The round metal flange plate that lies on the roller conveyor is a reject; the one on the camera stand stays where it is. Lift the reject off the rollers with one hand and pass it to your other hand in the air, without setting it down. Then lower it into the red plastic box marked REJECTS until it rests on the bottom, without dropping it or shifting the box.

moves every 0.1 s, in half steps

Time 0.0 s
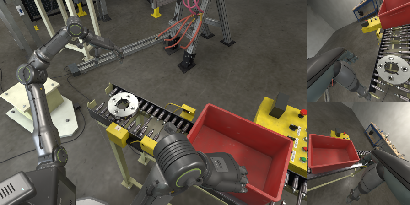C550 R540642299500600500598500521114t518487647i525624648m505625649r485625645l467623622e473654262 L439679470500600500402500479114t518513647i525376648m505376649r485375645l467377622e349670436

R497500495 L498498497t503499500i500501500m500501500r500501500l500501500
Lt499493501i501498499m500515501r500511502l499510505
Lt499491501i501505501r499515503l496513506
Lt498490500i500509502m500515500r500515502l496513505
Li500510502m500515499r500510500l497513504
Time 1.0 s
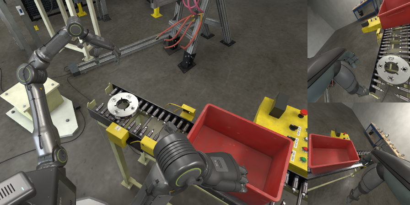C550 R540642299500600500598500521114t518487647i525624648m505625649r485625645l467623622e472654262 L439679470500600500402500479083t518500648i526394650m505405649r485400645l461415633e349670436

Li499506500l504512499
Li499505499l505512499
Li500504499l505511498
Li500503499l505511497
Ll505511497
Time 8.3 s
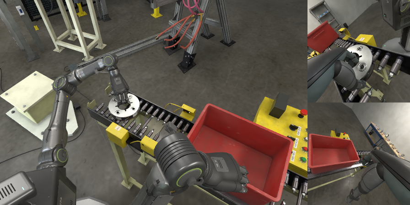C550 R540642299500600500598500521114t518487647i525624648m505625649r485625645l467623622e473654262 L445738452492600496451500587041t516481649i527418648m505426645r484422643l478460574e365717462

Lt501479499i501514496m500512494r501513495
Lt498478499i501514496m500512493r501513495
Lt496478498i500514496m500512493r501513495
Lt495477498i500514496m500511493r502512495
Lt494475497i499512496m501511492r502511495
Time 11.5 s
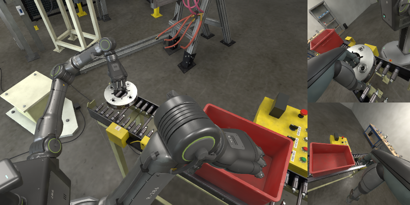C550 R541615300500600500598500521114t518487647i525624648m505625649r485625645l467623622e466623262 L445711452491600497451498587035t513485650i529425645m508438639r485428640l478460574e369694462

R493446493e500450504 L494428494492498491500e508454502
R495446492e498448504 L497428495e511456502
R495448492e500450504 L497428495492498491500e511456502
R495448492e500450504 L497428495e513458501
R495448492e503452505 L494428494e513458501
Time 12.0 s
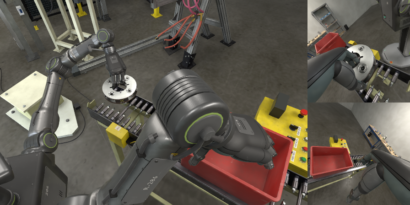C550 R540603300500600500598500521114t518487647i525624648m505625649r485625645l467623622e465610262 L445699452491600496451499587035t513485650i529425645m508438639r485428640l478460574e368682462

R493448493e503454505 L494430494e511458502
R493450493e506456506 L496432493e511458502
R493450493e503454505 L496432493e514460503
R495452492e503454505 L497432495e514460503
R493450493e500452504 L497430495e514460503
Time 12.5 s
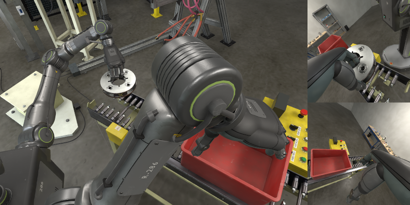C550 R541591300500600500598500521114t518487647i525624648m505625649r485625645l467623622e465599262 L445687452491600496451499587035t513485650i529425645m508438639r485428640l478460574e368670462

R492450491e506456506 L494432494e513460501
R492450491e503456505 L494432494e513460501
R494456490e515466505 L494436494e511460502
R494464490e541490505 L496444493e508462502
R495474492e553508504 L496454493e507470503
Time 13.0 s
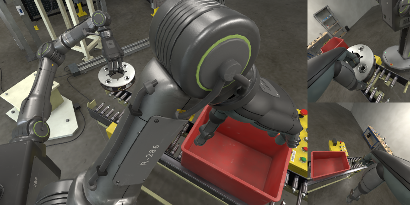C550 R540580300500600500598500521114t518487647i525624648m505625649r485625645l467623622e468590262 L445676452491600496451499587035t513485650i529425645m508438639r485428640l478460574e367659462

R495488492e538508504 L498466494e498480501
Re512500507 Le501496502
L494480494493500493500
hold
hold
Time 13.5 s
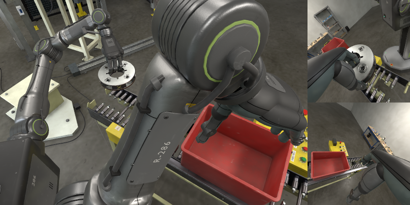C550 R541579300500600500598500521114t518487647i525624648m505625649r485625645l467623622e473591262 L445675452492600496451500587035t513485650i529425645m508438639r485428640l478460574e366654462

L496480493
R496502491t503497499i500499500m500499500r500499500l500499500
Rt501490496i501502499m500485501r500489502l499490505
Ri501485504r498485503l496487506
Ri502485504m498488502r497485502l496487505
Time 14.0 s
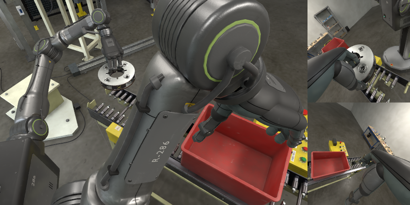C550 R541579300500600500598501521114t519479644i526621649m505613650r485615647l465614627e472591262 L445675452492600496451500587035t513485650i529425645m508438639r485428640l478460574e366654462

Ri501485503m498489501r498485501l497487504
Ri500485502m499489500r500485500l498486503
Ri500493501m500488500r501485500l499486503
Ri500499500m500489500r502486499l499486502
Ri500502500m500490500r502486498l501487501
